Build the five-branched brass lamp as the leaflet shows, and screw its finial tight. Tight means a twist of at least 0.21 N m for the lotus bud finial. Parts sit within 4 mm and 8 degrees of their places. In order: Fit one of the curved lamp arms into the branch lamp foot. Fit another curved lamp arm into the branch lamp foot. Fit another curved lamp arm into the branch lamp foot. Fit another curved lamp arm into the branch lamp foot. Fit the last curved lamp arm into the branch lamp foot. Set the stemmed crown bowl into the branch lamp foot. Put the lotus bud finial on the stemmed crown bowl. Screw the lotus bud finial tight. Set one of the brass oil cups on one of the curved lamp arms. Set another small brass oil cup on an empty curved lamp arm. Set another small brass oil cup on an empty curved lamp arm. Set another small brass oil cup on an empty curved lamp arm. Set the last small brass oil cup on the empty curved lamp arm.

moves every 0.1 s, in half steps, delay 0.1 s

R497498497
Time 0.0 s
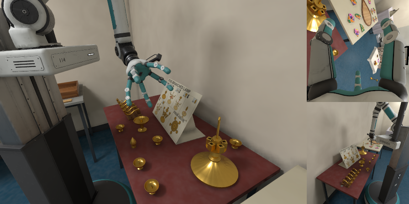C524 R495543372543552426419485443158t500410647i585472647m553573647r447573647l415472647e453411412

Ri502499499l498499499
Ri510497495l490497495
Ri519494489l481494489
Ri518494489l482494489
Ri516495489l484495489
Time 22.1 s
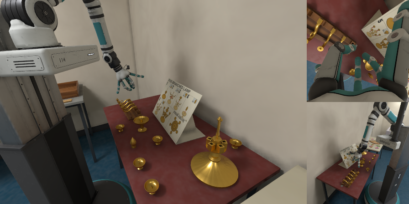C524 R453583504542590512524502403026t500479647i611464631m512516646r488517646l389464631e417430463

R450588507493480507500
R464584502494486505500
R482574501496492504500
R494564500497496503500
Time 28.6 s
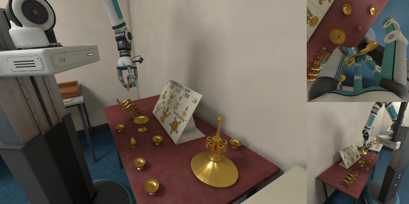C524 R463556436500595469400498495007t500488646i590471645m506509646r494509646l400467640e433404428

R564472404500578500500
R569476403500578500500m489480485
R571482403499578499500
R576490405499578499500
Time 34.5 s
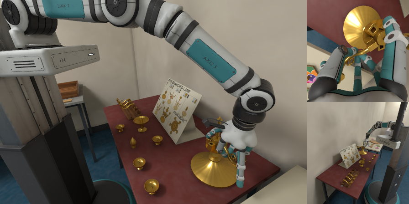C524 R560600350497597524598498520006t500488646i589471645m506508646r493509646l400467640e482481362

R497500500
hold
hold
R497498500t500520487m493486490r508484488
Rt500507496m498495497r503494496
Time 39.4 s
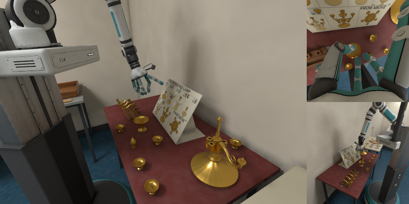C524 R482575460533593482441505420027t500478647i612464629m513517646r488517647l389464631e442420443

R450534570503428497500
R451534566503432497500
R456532564503434497500
R457534566504434499500
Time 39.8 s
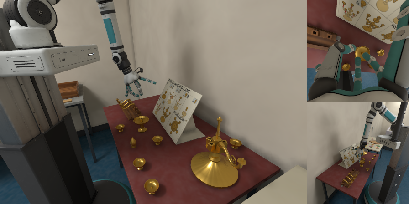C524 R471583476538592502491506401027t500479647i612464629m513517646r488517647l389464631e435425452

R457536566504438499500
R457538566504446499500
R459536565504458499500
R465530556503474500500
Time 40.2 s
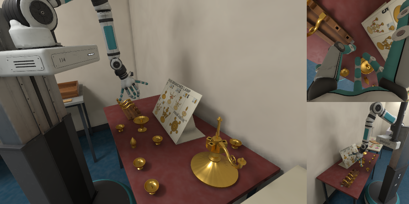C524 R461592491534592520535507407027t500479647i612464629m513517646r488517647l389464631e431433460

R472526547503486500500
R478520539503494500500
R483514529
R491506514500498500500
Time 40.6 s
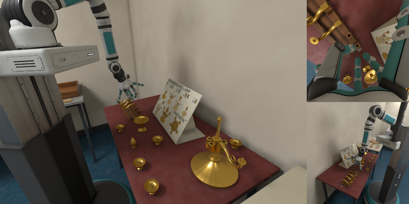C524 R455597502532592524545508411027t500479647i612464629m513517646r488517647l389464631e427440465

R497500503
hold
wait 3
R502500496
hold
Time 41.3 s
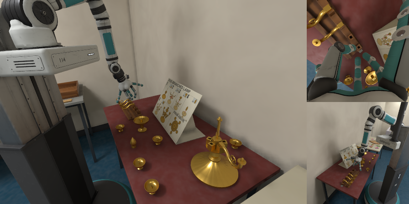C524 R454598503532592524545507411027t500479647i612464629m513517646r488517647l389464631e426441466

hold
R500498497
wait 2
B495502500
B486507500
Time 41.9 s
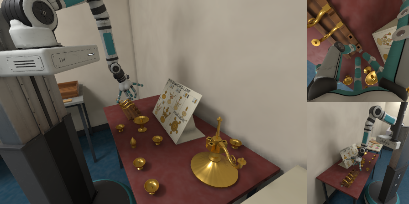C524 R454598503532592524545507411027t500479647i612464629m513517646r488517647l389464631e426441466

B476513500
B468517500
B464519500
B466518500
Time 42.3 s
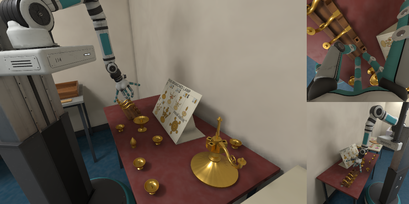C524 R446598509532592524545508411027t500479647i612464629m513517646r488517647l389464631e418441472

B472515500
B480511500
R503498494501500501500
hold
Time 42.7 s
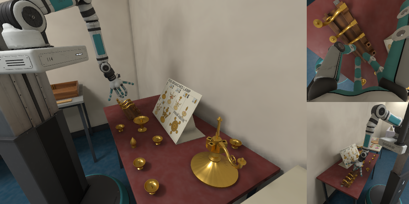C524 R434598518532592524545507411027t500479647i612464629m513517646r488517647l389464631e406441481

hold
hold
hold
hold
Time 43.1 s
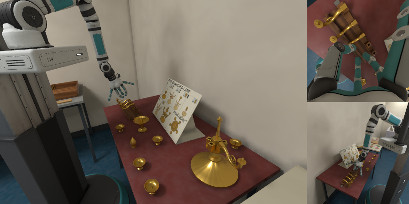C524 R434598517531592524545508411027t500479647i612464629m513517646r488517647l389464631e406441481

hold
hold
R499512496
R499528496
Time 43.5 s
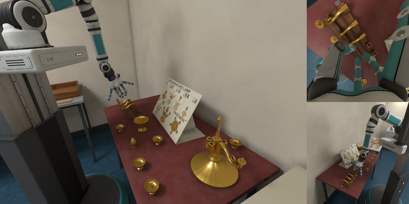C524 R434598517532592524545508411027t500479647i612464629m513517646r488517647l389464631e406441481

R499546496
R500556497
R503552500
R508538503
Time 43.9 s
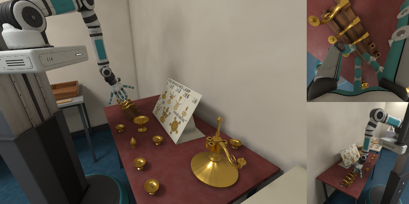C524 R434607517532592524545508411027t500479647i612464629m513517646r488517647l389464631e407450484

R507520502
R503506500
R499500499
hold
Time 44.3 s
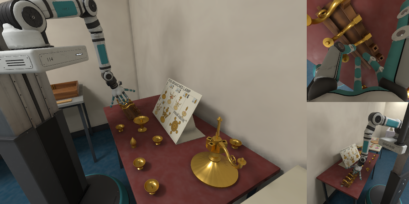C524 R435613518532592524545508411027t500479647i612464629m513517646r488517647l389464631e409455485

hold
hold
R503512503
R507526507
R512538511
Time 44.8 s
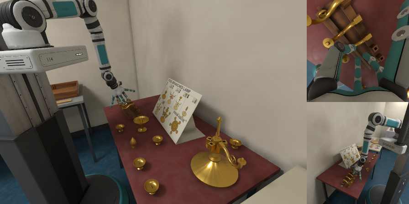C524 R435614518532592524545508411027t500479647i612464629m513517646r488517647l389464631e409456485

R514544512
R512540508
R510530505
R506516503
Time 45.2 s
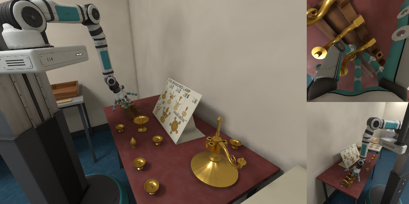C524 R438623521532592524545508411027t500479647i612464629m513517646r488517647l389464631e410466486

hold
hold
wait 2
Rt500504500m498498500r502497500l498499498
Rt500505500m497496500r503496500
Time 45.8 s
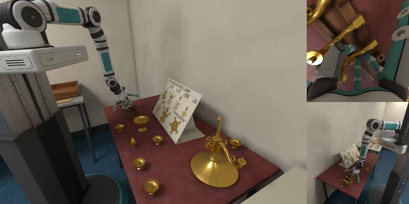C524 R439626522532592524545508411027t500479647i612464629m513517646r488517647l389464631e411468487

Rt500505500r503496500
Rt500505500m497496500r503496500
Rt500505500m497496500r503496500
Rt500505500m497496500r503496500
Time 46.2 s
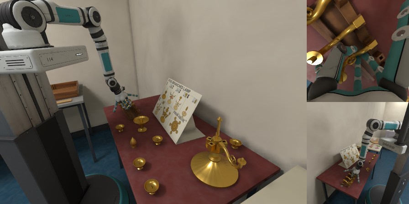C524 R439626522532592524545508411017t500484647i612464629m510514647r490513647l388464630e411468487

Rt500506500m497496500r500500499
Rt500505497m497496497r503495497
Rt500515490i496501503m492489491r509487491l501500501
R500500497t500524482i494502505m487482485r514480486l504501504
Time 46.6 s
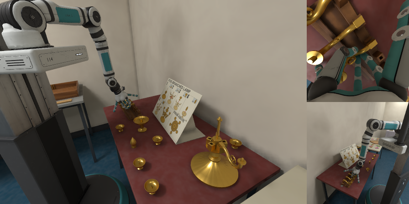C524 R439625522532592524545508411011t500488648i612464629m508512648r492512647l388464630e411468487

Rt500526480i494502505m487480484r514480484l507502506
Ri494502505l507502506
Ri494502505l506502505
Ri494502504r512480484l505502504
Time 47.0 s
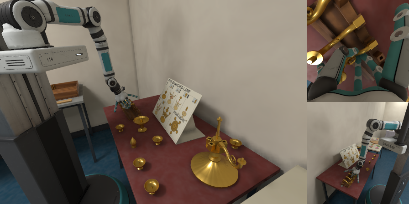C524 R439626522532592524545508411007t500489646i606466634m507510646r494510646l394465635e411468487

Ri494502504l504501503
R500490497i493502504l503501502
R500474497i493502504
R503452494500502500500i494502504
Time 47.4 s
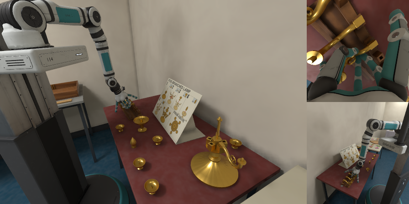C524 R439625521531592524545508411007t500489646i599468640m507510646r494510646l400467640e411468486

R508428485500506500500i495502503l502501501
R522420461500520500500t500524482i495502503
R542428433500544500500i496501502l503501502
R549444420501564501500r511479485l504501502
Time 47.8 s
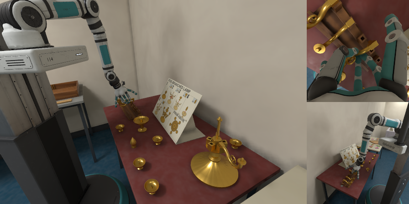C524 R441612518533592522539508408007t500489646i592470644m507511646r494510646l402468641e412454484

R545460427500572503500
R540470434499574501500
R537474440499574501500m489479484r511479484l503501501
R537476440500576500500
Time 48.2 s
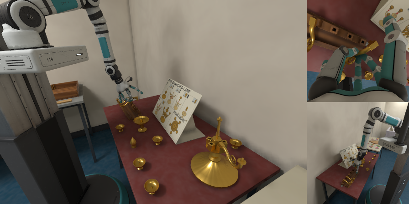C524 R451602502538592504489509401007t500489646i590471645m507511646r494510646l406469643e416445478

R540476437500580500500l503501501
R543476434499584501500l503501501
R546478431499586501500
R545480430500586500500
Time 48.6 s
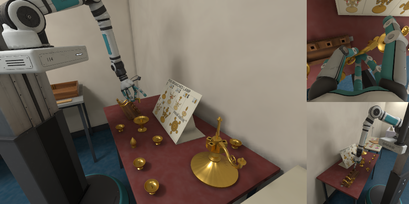C524 R460597487533593482435509425007t500489646i590471645m507510646r494510646l410471644e423442473

R545480430501586501500
R545478430501586501500
R547480430500584500500
R547480430501584499500
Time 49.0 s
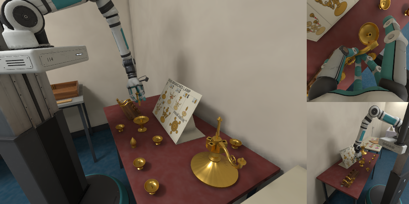C524 R469593471514593467402508481007t500489646i590471645m507510646r494510646l411471645e434441464

R546482429501586499500
R545482427500586500500
R545482427500584500500
R545482427500584497500
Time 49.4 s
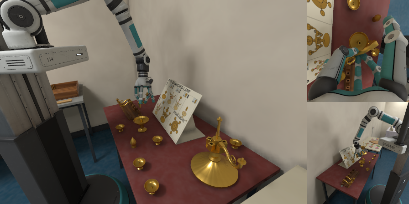C524 R479590456491593465411508544007t500489646i590471645m507510646r494510646l411471645e445441450

R545484427500584497500
R543486426500584500500
R545486424500584500500
R545486424500584497500
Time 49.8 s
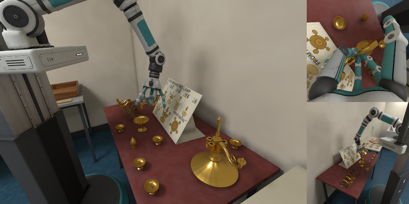C524 R489587440473594478456509589007t500489646i590471645m507510646r494510646l411471645e454442434

R545486424500582497500m490479484r510478484
R543486426499584499500
R543488426499584499500
R543488426499584499500
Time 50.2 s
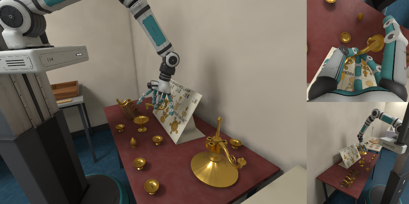C524 R499584424466594498519509598007t500489646i590471645m507510646r494510646l411471645e459444417

R542488424499584499500
R542490424499584499500
R540492426497584497500
R540492426499584499500
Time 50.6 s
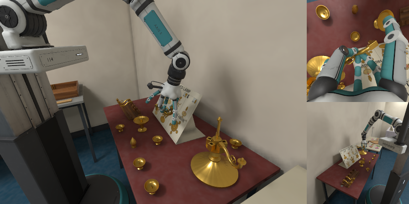C524 R509583409472594518574510566007t500489646i590471645m507510646r494510646l411471645e461445401

R542492424499584499500
R540494426499584499500
R539494427497584500500
R542496427497584500500
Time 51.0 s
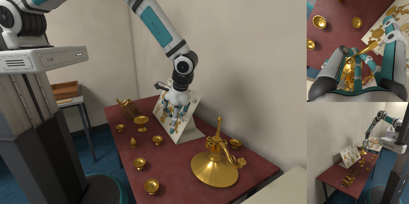C524 R518582393488595530599510508007t500489646i590471645m507510646r494510646l411471645e459446388

R542498427497584500500
R540500426497584500500
R545506422499580499500
R548512419500574500500
